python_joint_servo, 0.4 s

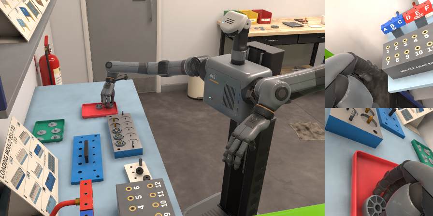R joints 2 69 15 51 99 -83 -83, 386 -699 23, 1 -1 -100, 78 63 0, 39, tips 17 17 124, 26 73 125, 6 72 125, -13 41 66. L joints 62 142 -51 138 112 -49 28, 424 404 330, -1 0 -100, -100 -7 1, 96, tips 17 13 122, 29 -106 123, 6 -107 125, -18 -107 121. Torso joints 642. Base. Camera 1100 965 928, -49 -74 -46, -83 55 1
right.servo_j([0.038, 1.202, 0.270, 0.887, 1.735, -1.449, -1.440])
right.gripper.move(0.039)
right.move_thumb(0.017, 0.017, 0.124)
right.move_index(0.026, 0.073, 0.125)
right.move_middle(0.006, 0.072, 0.125)
right.move_ring(-0.013, 0.041, 0.066)
left.servo_j([1.074, 2.480, -0.890, 2.408, 1.949, -0.858, 0.489])
left.gripper.move(0.096)
left.move_thumb(0.017, 0.013, 0.122)
left.move_index(0.029, -0.106, 0.123)
left.move_middle(0.006, -0.107, 0.125)
left.move_ring(-0.018, -0.107, 0.121)
torso.move(0.642)
base.move(0.000, 0.000, 0.000)

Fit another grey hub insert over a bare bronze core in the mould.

right.servo_j([0.017, 1.211, 0.285, 0.914, 1.742, -1.452, -1.422])
right.gripper.move(0.023)
right.move_thumb(0.017, 0.024, 0.122)
right.move_index(0.026, 0.070, 0.124)
right.move_middle(0.006, 0.069, 0.124)
right.move_ring(-0.013, 0.041, 0.063)
left.servo_j([1.074, 2.481, -0.891, 2.408, 1.950, -0.858, 0.487])
